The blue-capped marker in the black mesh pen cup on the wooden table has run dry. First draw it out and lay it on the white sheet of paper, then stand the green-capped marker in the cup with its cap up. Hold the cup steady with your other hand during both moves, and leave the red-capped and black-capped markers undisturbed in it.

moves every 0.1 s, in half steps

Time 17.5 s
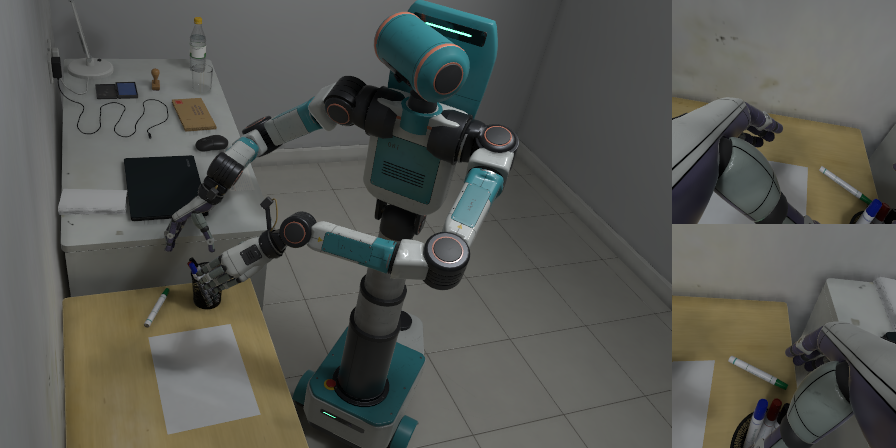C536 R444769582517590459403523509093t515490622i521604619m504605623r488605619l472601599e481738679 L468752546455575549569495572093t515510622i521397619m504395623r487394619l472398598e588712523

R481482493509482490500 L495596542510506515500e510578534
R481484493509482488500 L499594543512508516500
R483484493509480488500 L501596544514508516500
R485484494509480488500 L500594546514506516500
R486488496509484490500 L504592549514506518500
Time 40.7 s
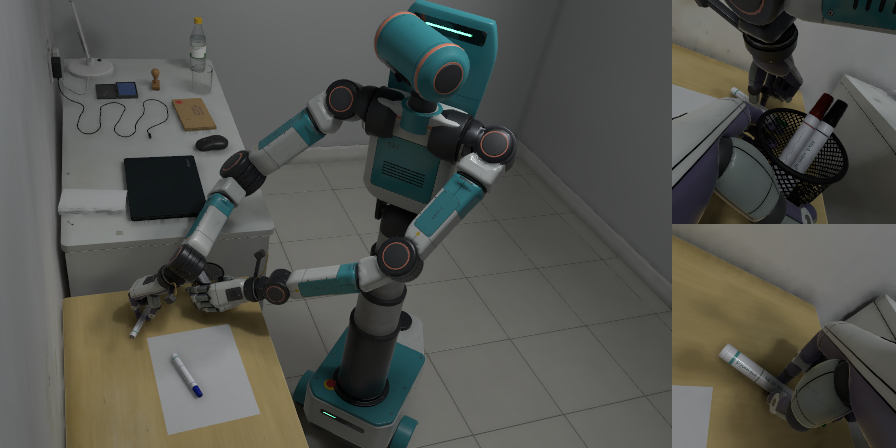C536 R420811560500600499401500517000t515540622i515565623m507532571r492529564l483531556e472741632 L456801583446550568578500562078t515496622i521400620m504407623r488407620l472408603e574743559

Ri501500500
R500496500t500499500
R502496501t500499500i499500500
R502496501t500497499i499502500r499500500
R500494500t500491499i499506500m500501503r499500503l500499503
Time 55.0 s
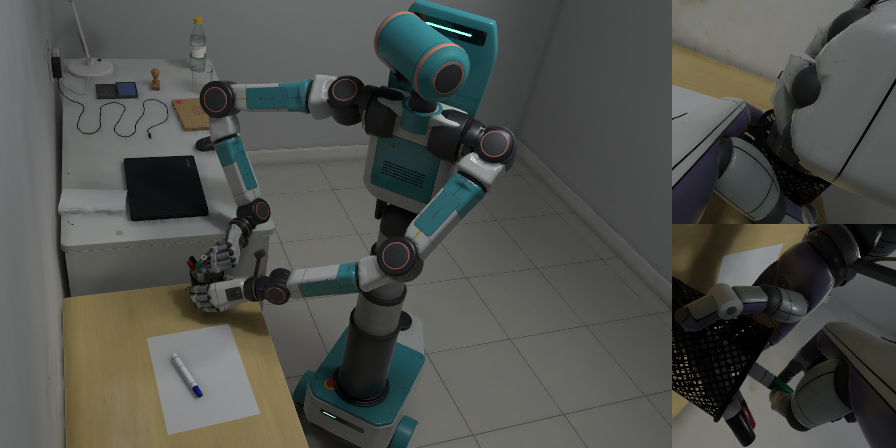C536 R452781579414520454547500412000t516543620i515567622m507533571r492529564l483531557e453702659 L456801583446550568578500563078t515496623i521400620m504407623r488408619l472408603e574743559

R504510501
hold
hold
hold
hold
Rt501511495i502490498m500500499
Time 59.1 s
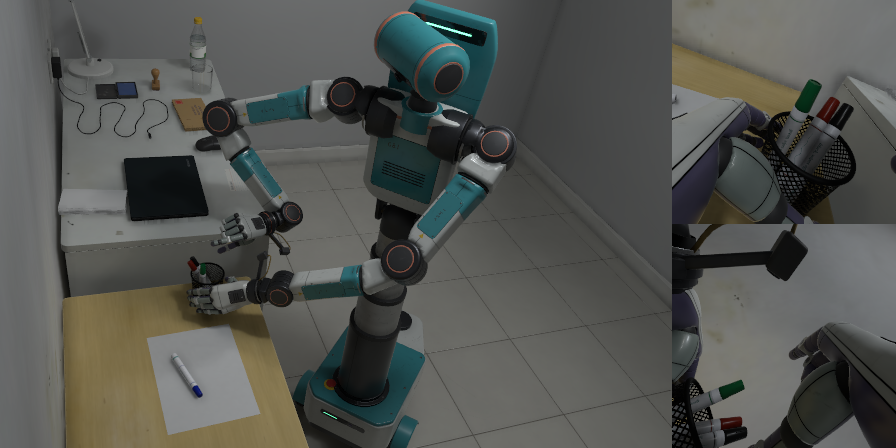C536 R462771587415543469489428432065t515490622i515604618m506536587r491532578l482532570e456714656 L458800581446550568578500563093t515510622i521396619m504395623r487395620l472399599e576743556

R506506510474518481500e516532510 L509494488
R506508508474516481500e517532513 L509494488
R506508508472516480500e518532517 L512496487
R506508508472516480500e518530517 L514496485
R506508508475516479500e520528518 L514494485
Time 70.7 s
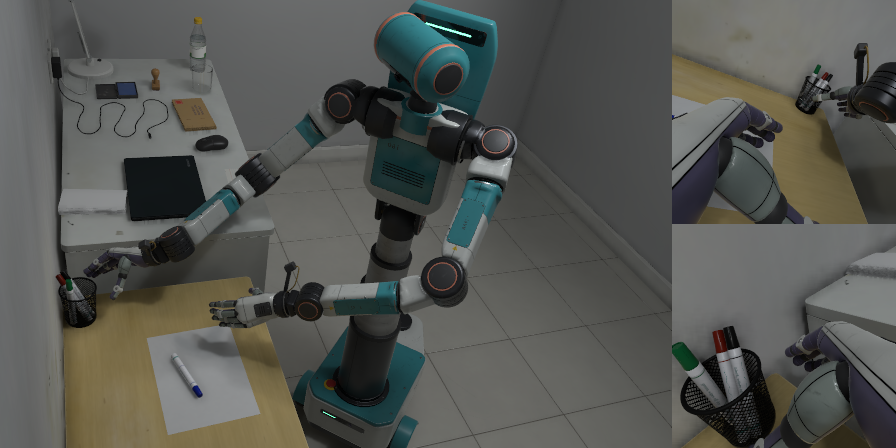C536 R392794571449564443425500566093t515490622i521604619m504604623r487605620l471601599e481750648 L475788559446550568578500562093t515510622i521396619m504395623r487395620l472399599e596736534

R535434540e498482572
R532434535e493478564
R522448526
R514468518
R506482510
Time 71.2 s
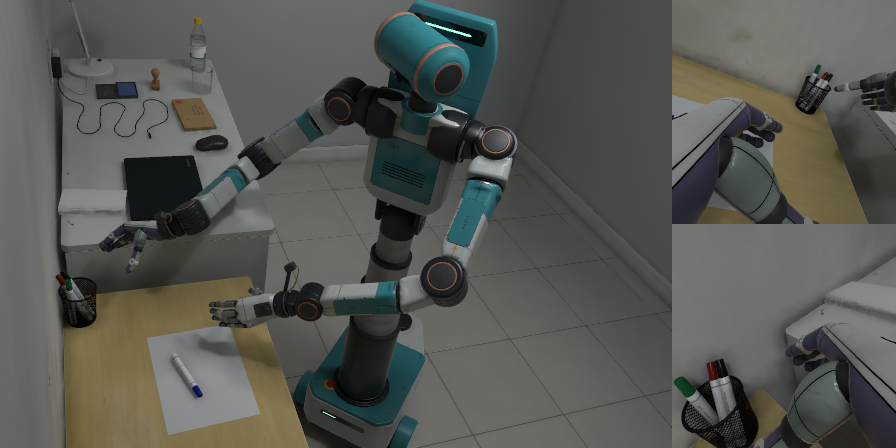C536 R399779579449564442425500566093t515490622i521604619m504604623r487605620l471601599e480746662 L475789559446550568578500562093t515510622i521396619m504395623r487395620l472399599e596736534

hold
hold
hold
hold
hold
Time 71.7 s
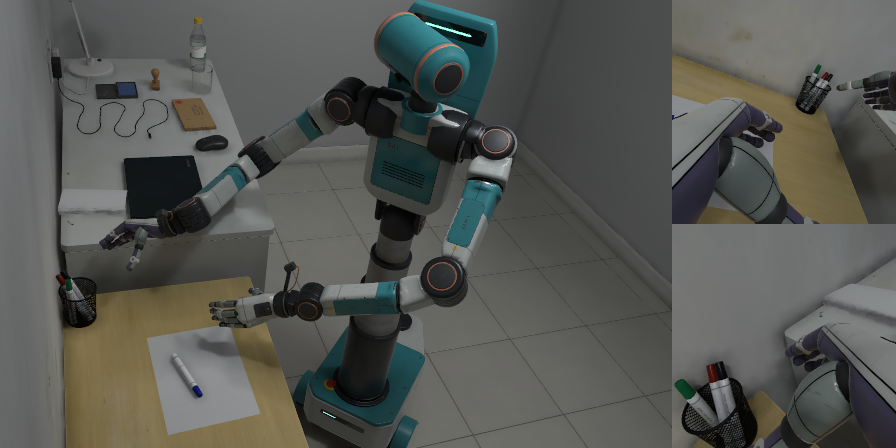C536 R399778579449564442425500566093t515490622i521604619m504604623r487605620l471601599e480746663 L475789559446550568578500562093t515510622i521396619m504395623r487395620l472399599e596736534

hold
hold
hold
hold
hold
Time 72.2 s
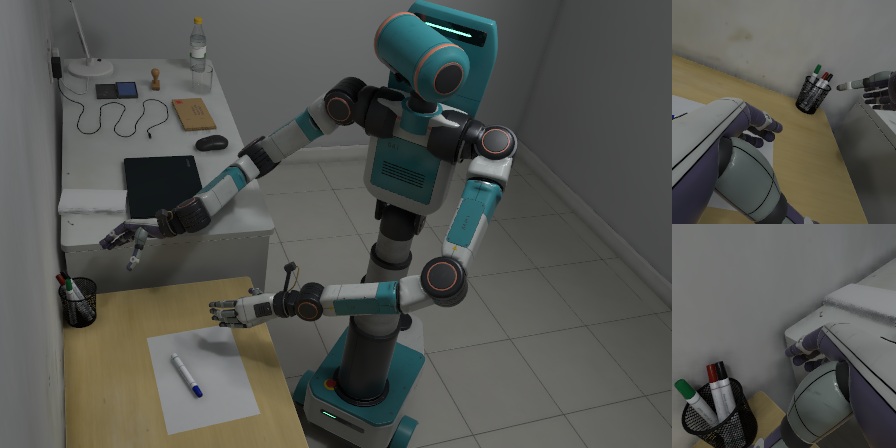C536 R399778579449564442425500566093t515490622i521604619m504604623r487605620l471601599e480746663 L475789559446550568578500562093t515510622i521396619m504395623r487395620l472399599e596736534

done
